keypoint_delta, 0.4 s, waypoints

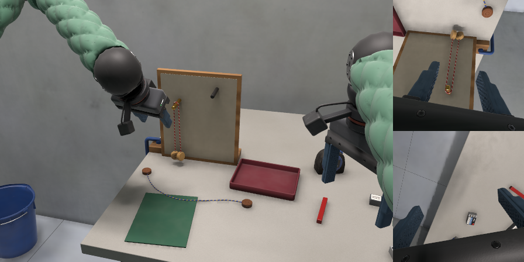R 242 362 485, 0 100 0, -37 0 93, 110. L -100 385 816, 24 77 60, -91 -4 41, 55. Camera 565, 0 45 89, 100 1 0

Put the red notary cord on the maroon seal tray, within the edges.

R500500498 L511529479495489511501483525
